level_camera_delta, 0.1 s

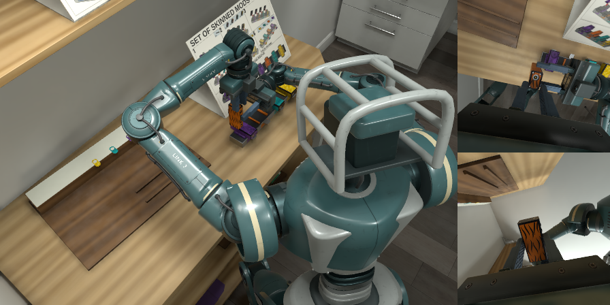R 0 892 811, -61 0 -79, 79 -1 -61, 37. L 4 835 795, 0 100 0, 62 0 78, 24. Base. Camera 1876, -2 80 60, 100 3 0

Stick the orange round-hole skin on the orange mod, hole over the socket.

R500500500500500500463 L495495503500500500497 B500500500
